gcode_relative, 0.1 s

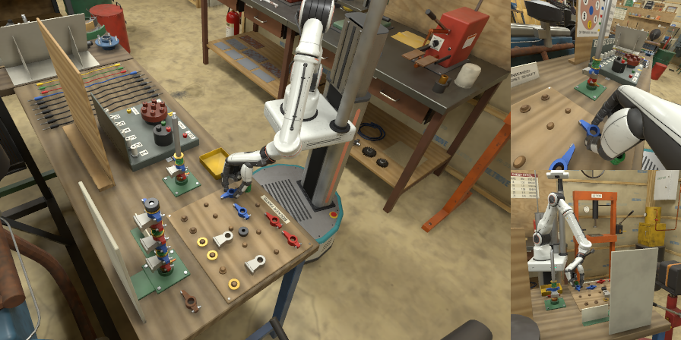R 474 310 30, 33 20 -92, 53 -85 0, 11, tips 21 41 177, 22 87 178, 10 61 96, -14 57 86, -30 58 77. Base. Camera 755 1105 983, -30 -64 -71, -93 35 8

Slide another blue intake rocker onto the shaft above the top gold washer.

G91 G1 X0.2 Y0.0 Z6.0 A0.0 B0.0 C0.0 S0.0
